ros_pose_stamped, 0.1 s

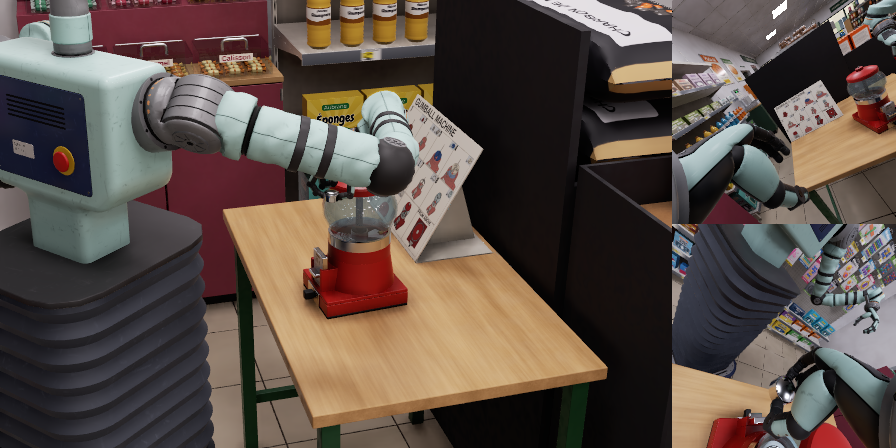R 395 -238 272, -1 1 -100, -35 94 1, 14, tips 14 21 90, 14 57 92, 6 37 53. L 404 334 372, 11 -34 -93, -88 41 -25, 44, tips 12 -11 105, 18 -67 105, 3 -68 105. Base. Camera -1063 -1230 1037, 75 51 -42, 56 -83 0
right_pose: {position: {x: 0.3946, y: -0.2382, z: 0.2720}, orientation: {x: 0.176, y: -0.984, z: -0.007, w: 0.002}}
right_gripper: {position: 0.0141}
right_thumb: {thumb_x: 0.0138, thumb_y: 0.0206, thumb_z: 0.0903}
right_index: {index_x: 0.0142, index_y: 0.0573, index_z: 0.0918}
right_middle: {middle_x: 0.0058, middle_y: 0.0374, middle_z: 0.0533}
left_pose: {position: {x: 0.4040, y: 0.3345, z: 0.3718}, orientation: {x: 0.514, y: -0.838, z: 0.176, w: 0.041}}
left_gripper: {position: 0.0439}
left_thumb: {thumb_x: 0.0123, thumb_y: -0.0111, thumb_z: 0.1047}
left_index: {index_x: 0.0182, index_y: -0.0672, index_z: 0.1051}
left_middle: {middle_x: 0.0029, middle_y: -0.0678, middle_z: 0.1053}
base: {forward: 0.0000, left: 0.0000, turn_left: 0.000}

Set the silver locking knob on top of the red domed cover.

right_pose: {position: {x: 0.4417, y: -0.2324, z: 0.3005}, orientation: {x: 0.185, y: -0.983, z: -0.003, w: 0.003}}
right_gripper: {position: 0.0004}
right_thumb: {thumb_x: 0.0137, thumb_y: 0.0254, thumb_z: 0.0883}
right_index: {index_x: 0.0153, index_y: 0.0501, index_z: 0.0894}
right_middle: {middle_x: 0.0058, middle_y: 0.0374, middle_z: 0.0532}
left_pose: {position: {x: 0.4041, y: 0.3346, z: 0.3718}, orientation: {x: 0.514, y: -0.839, z: 0.176, w: 0.041}}
left_gripper: {position: 0.0438}
left_thumb: {thumb_x: 0.0123, thumb_y: -0.0107, thumb_z: 0.1047}
left_index: {index_x: 0.0182, index_y: -0.0668, index_z: 0.1050}
left_middle: {middle_x: 0.0029, middle_y: -0.0675, middle_z: 0.1052}
base: {forward: 0.0002, left: -0.0001, turn_left: 0.001}
